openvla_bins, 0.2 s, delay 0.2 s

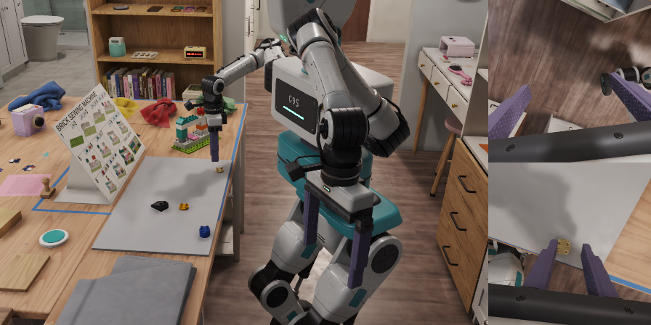R -105 -26 1799, 0 89 46, -14 -45 88, 39. L 159 174 927, -1 89 45, -45 -41 79, 128. Base. Camera 861, 1 -89 -45

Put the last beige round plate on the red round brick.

128 128 128 128 128 128 77 128 128 128 128 128 128 255 128 128 128
